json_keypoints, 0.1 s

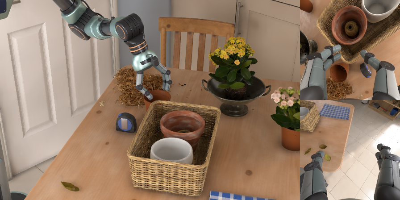R 634 -254 1045, 60 46 -66, 68 -72 12, 126, tips 0 -75 146, 12 74 147, -12 74 147. L 509 421 966, 36 19 -91, -17 -95 -27, 47, tips 0 34 145, 12 -30 146, -12 -30 146. Camera 1572 -600 1764, -64 59 -49, 68 73 -1
{"right": {"points": [562.2, -309.1, 1123.8, 584.7, -201.4, 1036.4, 684.0, -307.1, 1053.7], "thumb": [0.0, -74.9, 145.6], "index": [11.5, 73.6, 146.7], "middle": [-11.5, 73.6, 146.7]}, "left": {"points": [465.5, 397.9, 1075.6, 503.2, 389.0, 957.1, 514.6, 452.7, 975.0], "thumb": [0.0, 34.3, 144.9], "index": [11.5, -29.6, 146.1], "middle": [-11.5, -30.2, 146.3]}}

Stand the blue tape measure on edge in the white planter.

{"right": {"points": [562.1, -309.1, 1123.7, 584.7, -201.5, 1036.3, 684.0, -307.2, 1053.8]}, "left": {"points": [432.2, 390.3, 1063.5, 475.5, 380.3, 947.1, 470.5, 445.9, 958.8], "thumb": [0.0, 32.5, 145.9], "index": [11.5, -31.2, 147.0], "middle": [-11.5, -31.6, 146.8]}}
